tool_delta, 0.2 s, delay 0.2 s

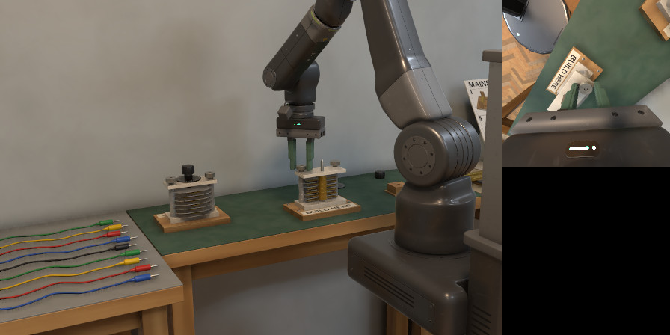R 112 373 1478, 0 100 0, -91 0 41, 31. Base. Camera 494, -1 25 97, 100 3 0

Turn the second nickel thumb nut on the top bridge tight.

R500500500499501500482
